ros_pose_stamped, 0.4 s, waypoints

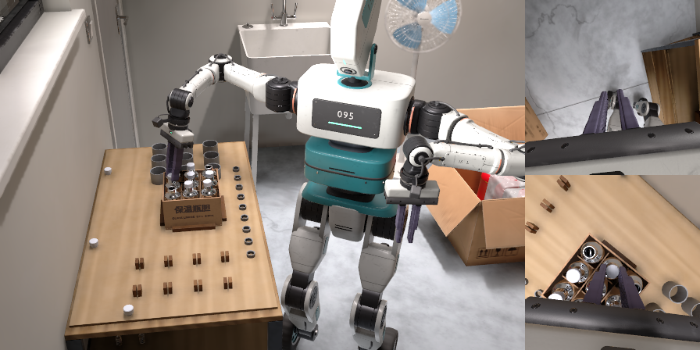R 258 -535 161, 19 -10 -98, -49 -87 0, 25. L 363 239 206, 0 0 -100, 36 -93 0, 20. Base. Camera 1655 373 1145, -79 -33 -51, -39 92 0
right_pose: {position: {x: 0.2581, y: -0.5346, z: 0.1613}, orientation: {x: 0.961, y: -0.254, z: 0.104, w: 0.026}}
right_gripper: {position: 0.0255}
left_pose: {position: {x: 0.3629, y: 0.2386, z: 0.2065}, orientation: {x: 0.983, y: 0.181, z: 0.000, w: 0.001}}
left_gripper: {position: 0.0198}
base: {forward: 0.0000, left: 0.0000, turn_left: 0.000}

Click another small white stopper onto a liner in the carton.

right_pose: {position: {x: 0.2582, y: -0.5346, z: 0.1613}, orientation: {x: 0.961, y: -0.254, z: 0.103, w: 0.026}}
right_gripper: {position: 0.0485}
left_pose: {position: {x: 0.3629, y: 0.2386, z: 0.2062}, orientation: {x: 0.983, y: 0.181, z: 0.000, w: 0.001}}
